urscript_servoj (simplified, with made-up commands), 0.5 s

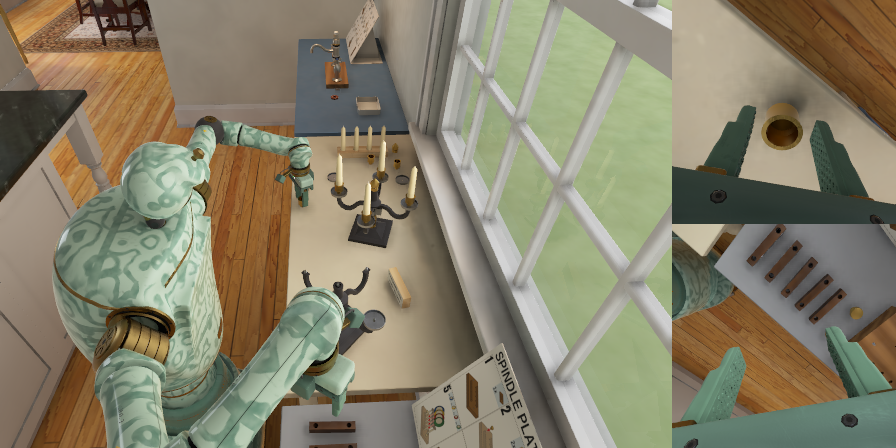R joints 141 64 -99 106 -122 145 -69, 415 -341 338, 0 0 -100, 83 -56 0, 69. L joints 120 94 -124 101 -122 91 6, 371 545 33, 0 1 -100, -42 91 1, 47. Torso joints 271. Base. Camera 426 -672 1023, 4 74 -68, 100 -5 0
right: servoj([2.4625, 1.1213, -1.7324, 1.8520, -2.1358, 2.5326, -1.2015])
right: rq_move(96)
left: servoj([2.0894, 1.6433, -2.1649, 1.7694, -2.1215, 1.5835, 0.1129])
left: rq_move(145)
set_torso([0.271])
set_base([0.000, 0.000, 0.0000])

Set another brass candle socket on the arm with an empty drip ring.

left: servoj([2.0832, 1.6408, -2.1721, 1.7672, -2.1148, 1.5625, 0.1218])
set_base([0.000, 0.000, -0.0001])
